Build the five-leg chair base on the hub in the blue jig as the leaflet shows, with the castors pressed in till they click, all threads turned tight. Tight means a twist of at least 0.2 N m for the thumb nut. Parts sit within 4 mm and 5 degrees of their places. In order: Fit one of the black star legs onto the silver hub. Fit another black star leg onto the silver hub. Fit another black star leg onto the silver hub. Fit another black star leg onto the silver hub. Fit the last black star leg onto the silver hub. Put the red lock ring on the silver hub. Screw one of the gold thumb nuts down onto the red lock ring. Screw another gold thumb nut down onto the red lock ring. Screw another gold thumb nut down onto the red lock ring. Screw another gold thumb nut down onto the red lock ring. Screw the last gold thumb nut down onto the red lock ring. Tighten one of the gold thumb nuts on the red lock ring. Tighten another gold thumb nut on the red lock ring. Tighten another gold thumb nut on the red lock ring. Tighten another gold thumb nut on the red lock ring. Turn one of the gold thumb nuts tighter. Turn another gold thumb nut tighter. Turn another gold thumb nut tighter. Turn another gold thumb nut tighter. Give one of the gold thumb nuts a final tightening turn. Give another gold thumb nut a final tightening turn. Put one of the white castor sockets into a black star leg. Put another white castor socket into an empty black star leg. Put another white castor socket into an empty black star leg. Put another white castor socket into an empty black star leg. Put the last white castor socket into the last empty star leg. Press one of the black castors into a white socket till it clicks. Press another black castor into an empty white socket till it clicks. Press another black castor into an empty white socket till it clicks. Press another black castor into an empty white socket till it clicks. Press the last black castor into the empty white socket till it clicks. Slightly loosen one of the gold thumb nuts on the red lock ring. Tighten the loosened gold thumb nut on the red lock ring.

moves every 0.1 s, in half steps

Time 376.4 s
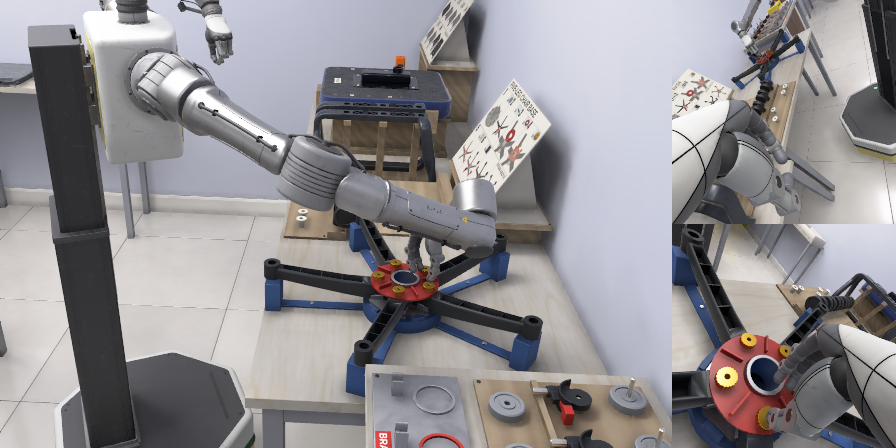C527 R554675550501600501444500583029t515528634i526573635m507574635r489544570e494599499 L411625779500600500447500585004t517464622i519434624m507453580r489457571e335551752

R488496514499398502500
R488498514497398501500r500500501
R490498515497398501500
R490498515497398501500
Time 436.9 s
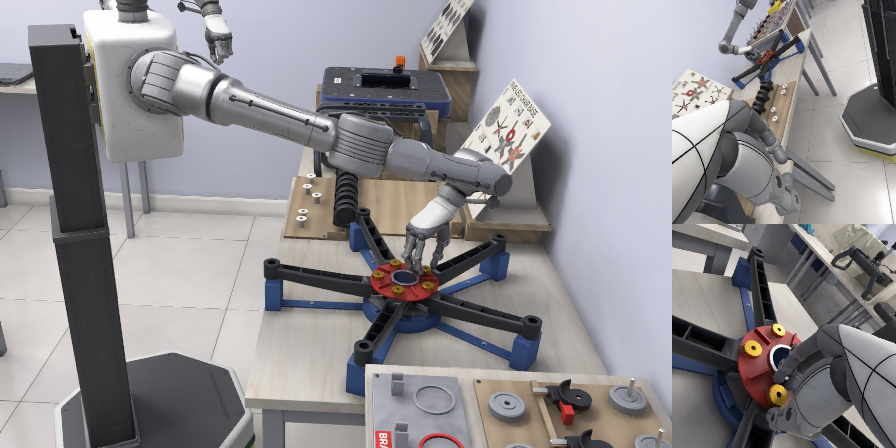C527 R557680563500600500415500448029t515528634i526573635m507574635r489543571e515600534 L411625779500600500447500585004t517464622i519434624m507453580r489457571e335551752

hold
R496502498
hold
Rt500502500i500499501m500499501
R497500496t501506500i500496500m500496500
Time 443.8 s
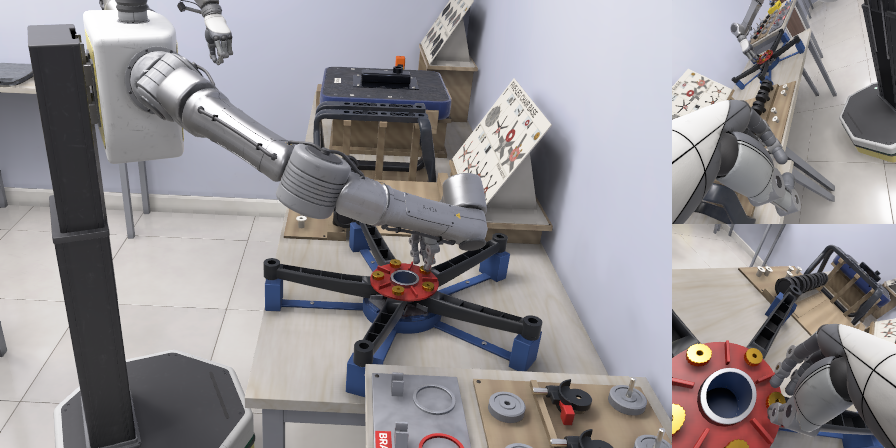C527 R555675562500600500470500595019t516532634i528566635m504570635r489547560e494603501 L411625779500600500447500585004t517464622i519434624m507453580r489457571e335551752

R463486489500426500500t499494500i499508501m501506500r500499505
R457496488499410502500t499496500i498506501m502503500r500499507
R455498487499404502500m502500500r500499506
R454498488499404502500t500501500m502499500r500499505
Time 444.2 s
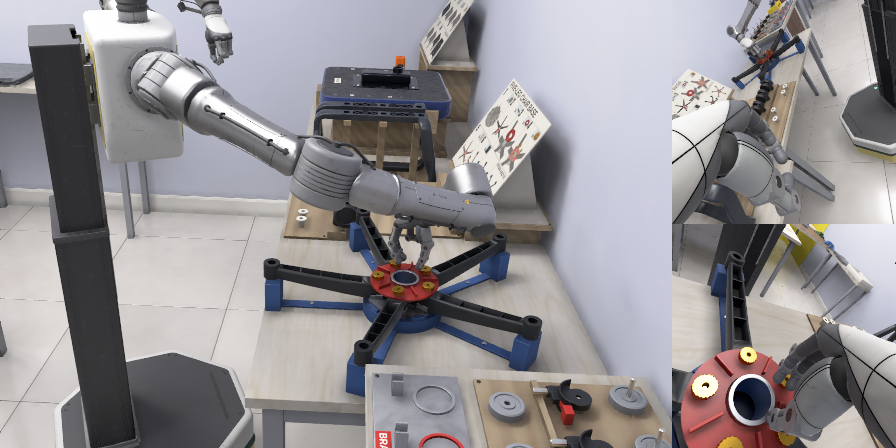C527 R548674560501600500423500564030t515527634i526573636m506574635r489545567e499602506 L411625779500600500447500585004t517464622i519434624m507453580r489457571e335551752

R452498487497402501500r500498504
R450498486497402501500
R452498487496402503500
R455498487498408504500r500500501
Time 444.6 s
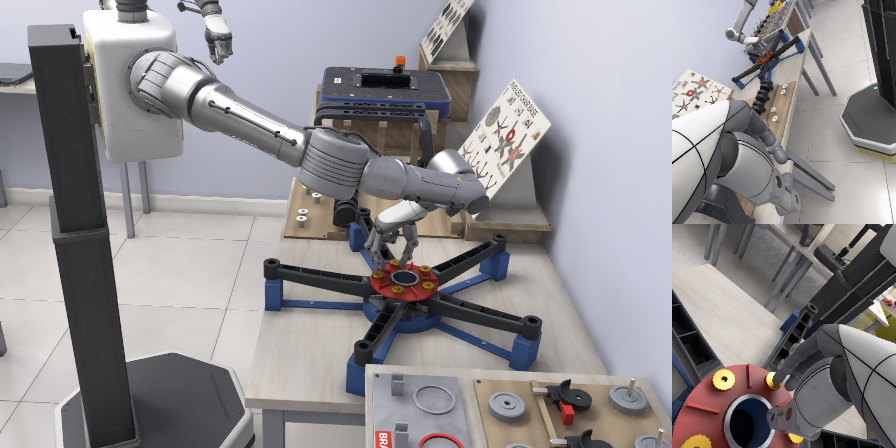C527 R536674557501600500401501489029t515528634i526573636m507573635r489543571e503599510 L411625779500600500447500585004t517464622i519434624m507453580r489457571e335551752

R458500489499416502500
R469512490499436502500
R479524493497458501500
R489530496499478502500
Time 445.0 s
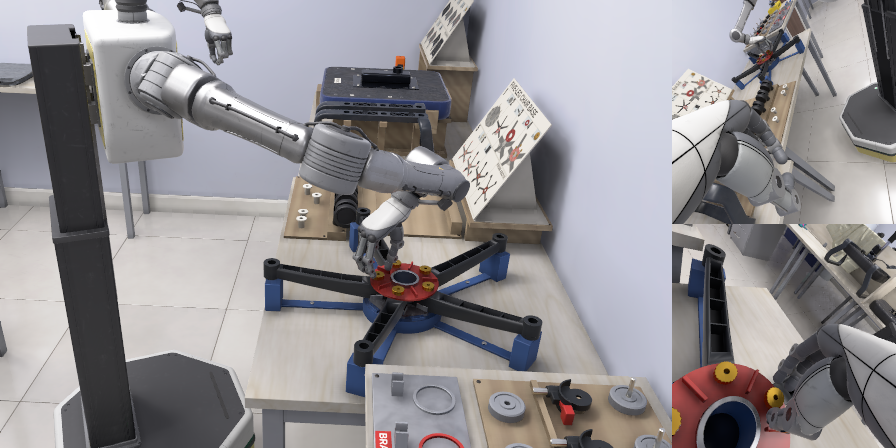C527 R531678555501600500414501449029t515528634i526573636m507573635r489544571e503597510 L411625779500600500447500585004t517464622i519434624m507453580r489457571e335551752

R495528497499492502500
R498516499
hold
Rt500499500
hold
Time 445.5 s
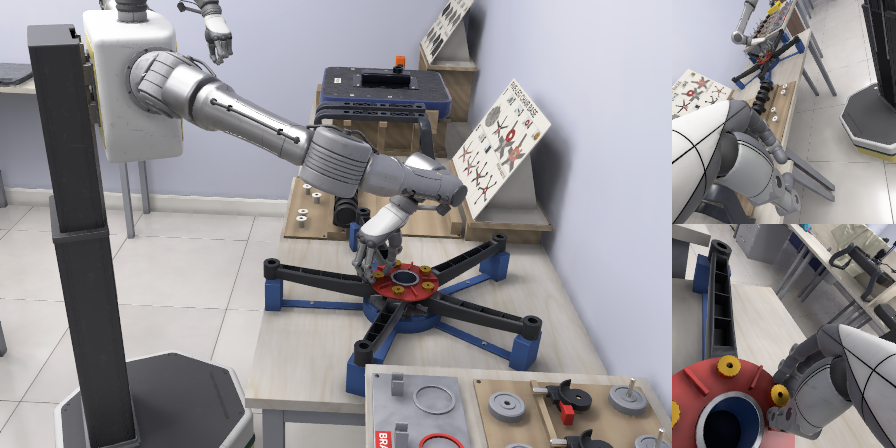C527 R530680555500600500415500448028t515529634i526573636m507573635r489544571e504599511 L411625779500600500447500585004t517464622i519434624m507453580r489457571e335551752

Rt500501500i500498500m500498500
Rt501505500i500494500m500494500
Rt501508500
Rt501505500i500494500m500495500
Rt501505500i500498500m500495500
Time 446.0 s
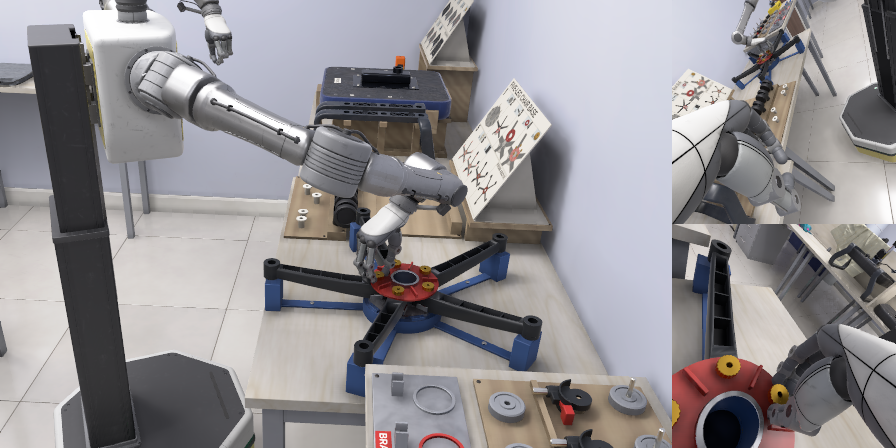C527 R531680556500600500415500448020t515532635i526569636m507568636r489544571e504599511 L411625779500600500447500585004t517464622i519434624m507453580r489457571e335551752

Rt501507498i499495498m500496498
Rt502523492i498488496m499490495r500500497
Rt504536484i497481493m499484492
Rt505539481i496479492m499483491r500500497
R497502496t505538482i496479492m499483492r500500497
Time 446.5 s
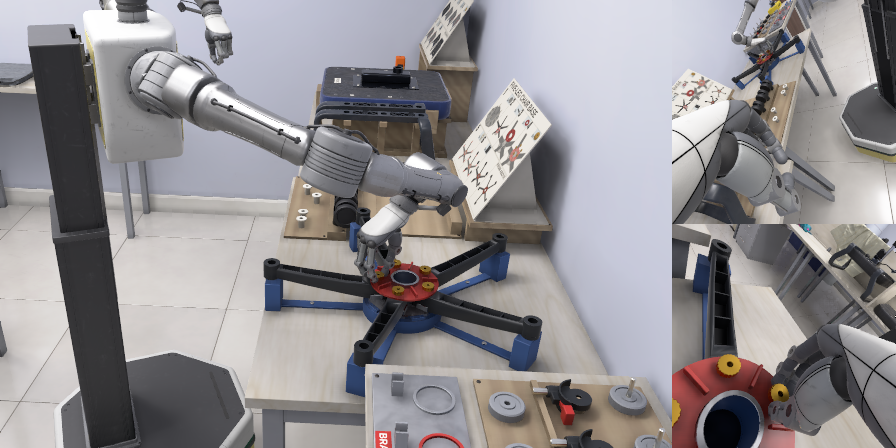C527 R531680556500600499415500448015t516535634i526567635m506565634r489544568e504599511 L411625779500600500447500585004t517464622i519434624m507453580r489457571e335551752

Rt504538482i496479492r500500497
Rt504537482r500500497
Rt504537482r500500497
Rt504536483i496480492m501486493r500501497
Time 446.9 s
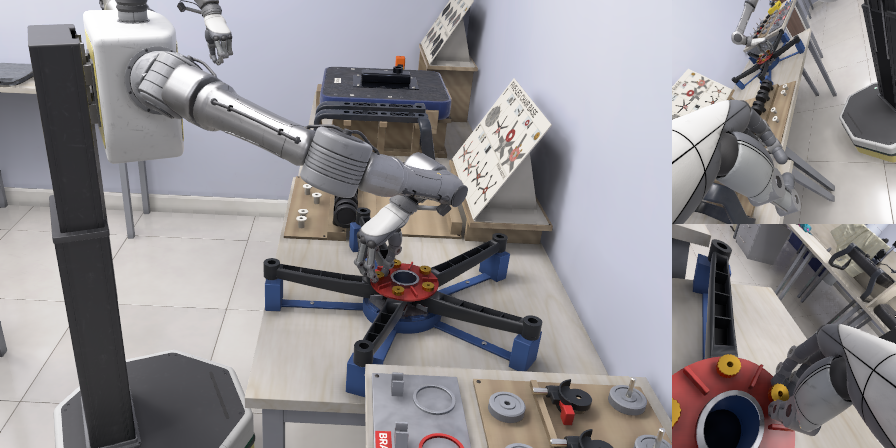C527 R531680556500600499415500448014t516535634i527567635m505564634r489544564e504599511 L411625779500600500447500585004t517464622i519434624m507453580r489457571e335551752

Rt503534484i496481493m501487494r500501497
Rt503533485r500501497
Rt503532486i496482494m500488494r500501498
Rt503531487i496483494
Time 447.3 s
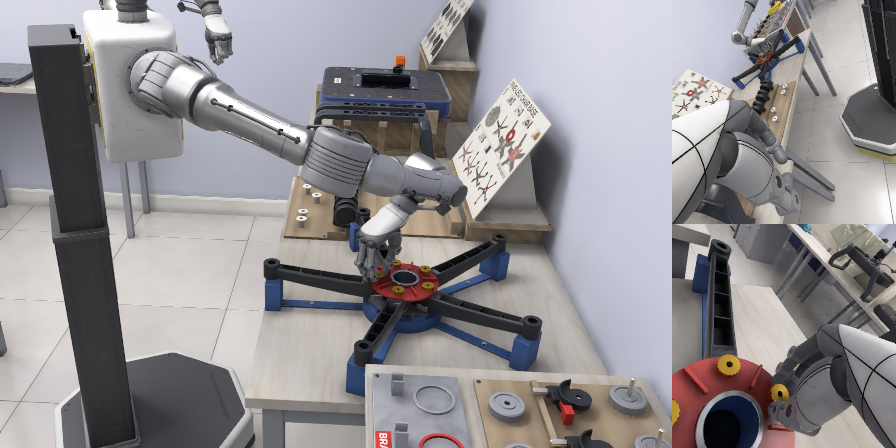C527 R530680556500600499415500448014t516535634i527567635m507564634r489545561e504599511 L411625779500600500447500585004t517464622i519434624m507453580r489457571e335551752

R499502497t503531487m499489495r500502499
Rt502530488i496484494m499489495
R498502499t502529488
Rt502529488
Rt502529488
Rt502530488
Rt502531487i496483494m500488495
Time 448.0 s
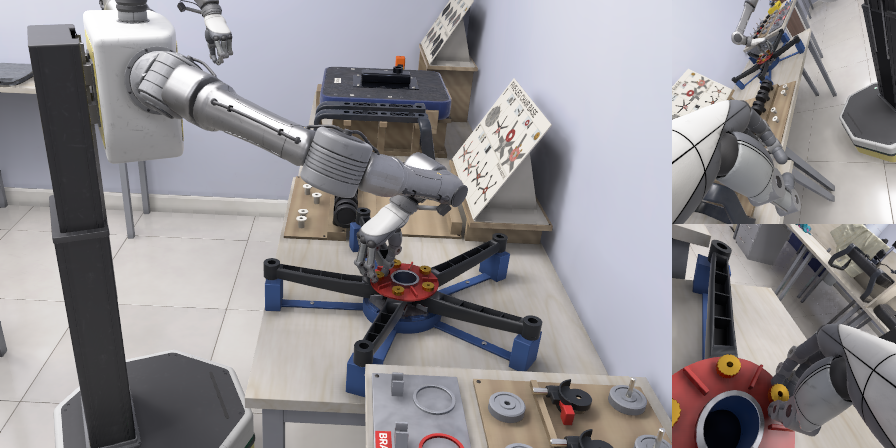C527 R531680556500600499415499448015t516535634i527567635m506564635r489547560e504599512 L411625779500600500447500585004t517464622i519434624m507453580r489457571e335551752

Rt502531487
R497502501t502531487
Rt502530487
Rt502530488m500489495
Rt502530488
Rt502530488
Rt501530488
Rt501530488
R498502504t501530488
Rt501530488
Rt501530488
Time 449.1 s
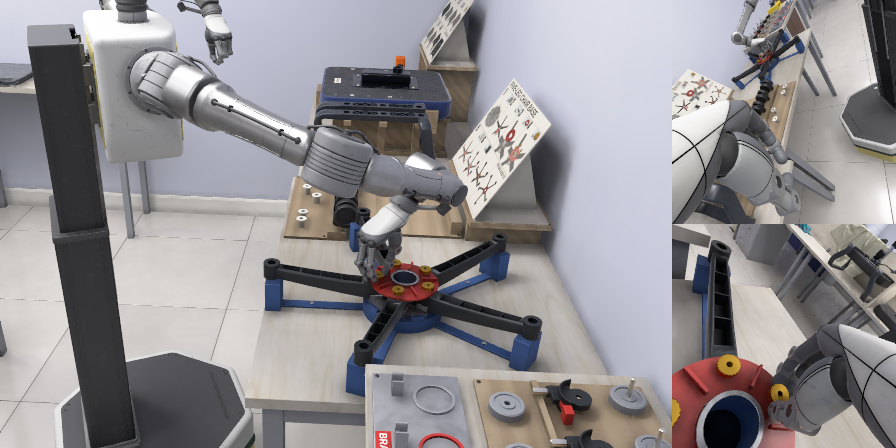C527 R531680556500600499415499448015t516535634i526568636m506564635r489547560e504599512 L411625779500600500447500585004t517464622i519434624m507453580r489457571e335551752

Rt501530488
Rt501530488
Rt501530488
Rt501530488
R498502504t501530488i497482493
Rt501530488
Rt501530488
R498502504t500529488
Rt500530488
Rt500530488i496481493
R497502505t501530487
Rt500530487
Rt500530487
Rt500530487
Rt501531487
Rt500531487
Rt500531487i495480493
R499502506t500530487
R498502508t500530487
Rt500530487i496481492m500488494
Rt500530487
Rt500530487
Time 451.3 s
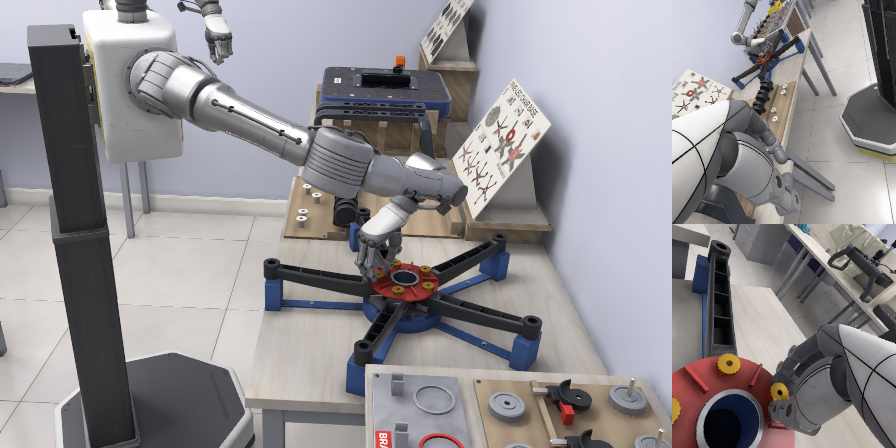C527 R531680556500600499414499448015t516536634i527569635m507565635r489547560e504600512 L411625779500600500447500585004t517464622i519434624m507453580r489457571e335551752

Rt500532486i496478492m499487494
Rt500525490i496482494m499489495
Rt500509498i498494499m500496499
Rt500499500i499500500m501500500
Ri500501500m501501500
Rt500499500
Ri499500500m500501500
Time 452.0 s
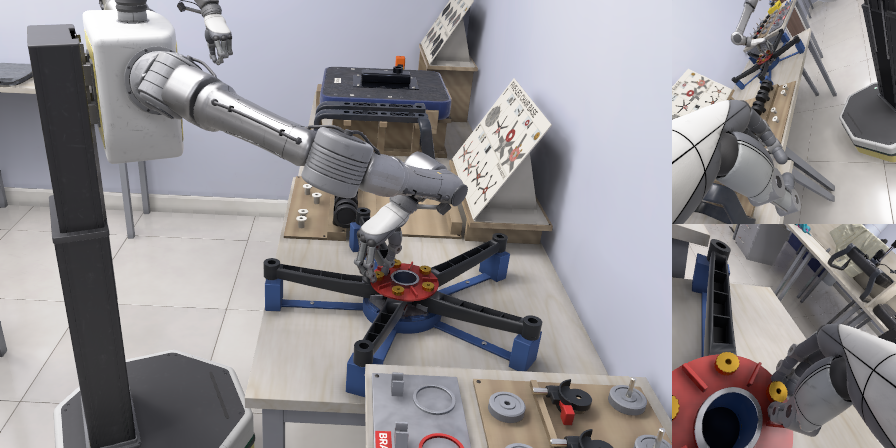C527 R531680557500600499415499448019t516534634i528572636m507567635r489547560e505600513 L411625779500600500447500585004t517464622i519434624m507453580r489457571e335551752

Rt500497500i499502500m500503500
Rt499496500i499503500m500505500
Ri499503499
Rm500501500
